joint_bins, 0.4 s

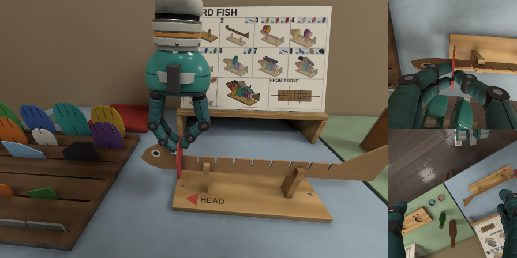R joints -18 146 61 98 -37 97 139, 317 -196 485, 0 0 -100, 0 100 0, 126, tips 0 -75 146, 12 74 147, -12 74 147. L joints 96 64 -98 122 -90 68 13, 363 188 118, -2 3 -100, 47 -88 -4, 0, tips 0 9 145, 12 -8 147, -12 -8 147. Torso joints 487. Base. Head 32 32. Camera 184 47 283, 72 44 -53, 52 -85 0

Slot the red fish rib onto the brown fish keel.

128 128 128 128 128 128 128 255 128 128 128 128 128 128 128 128 128 128 128 128 128 128 128 128 17 128 130 128 128 126 128 128 125 128 128 128 128 128 128 128
